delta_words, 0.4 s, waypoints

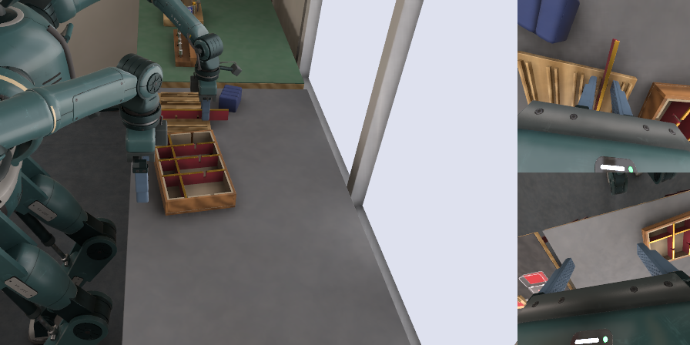R -150 668 793, 0 100 0, -14 0 99, 110. L -68 880 1342, -1 100 0, 15 0 -99, 26. Base. Camera 918, 6 63 78, 99 -10 0

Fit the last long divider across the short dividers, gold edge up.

R right 0 L right 0 close 26 B500500500
